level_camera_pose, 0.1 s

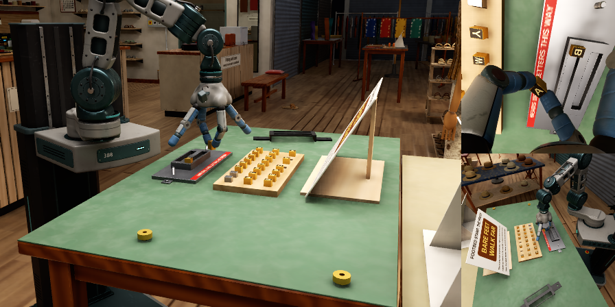R -51 316 1279, 1 100 0, -56 0 83, 15, tips 0 -17 158, 120 0 142, 0 17 157, -120 0 142. Base. Camera 400, 0 27 96, 100 0 0
R487579570501600500444500583015t500500500i500500500m500500500r500500500 B500500500

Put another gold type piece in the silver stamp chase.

R478579568501600500415500553000t500502499m500498500
